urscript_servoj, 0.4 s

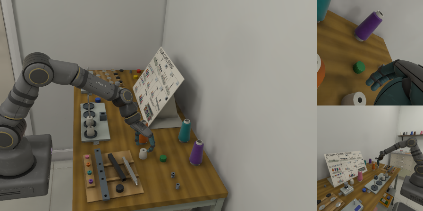R joints 7 21 14 103 -52 44 85, 544 -24 55, 0 0 -100, 71 -70 0, 44, tips 13 11 104, 17 68 105, 3 68 105. Torso joints 382. Base. Camera 314 -892 780, 26 82 -51, 97 -24 10
servoj([0.1146, 0.3711, 0.2520, 1.7920, -0.9034, 0.7594, 1.4916])
rq_move(114)
set_thumb([0.013, 0.011, 0.104])
set_index([0.017, 0.068, 0.105])
set_middle([0.003, 0.068, 0.105])
set_torso([0.382])
set_base([0.000, 0.000, 0.0000])

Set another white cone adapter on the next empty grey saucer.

servoj([0.0900, 0.4176, 0.2210, 1.8181, -0.9677, 0.7096, 1.5731])
rq_move(113)
set_base([0.000, 0.000, 0.0005])
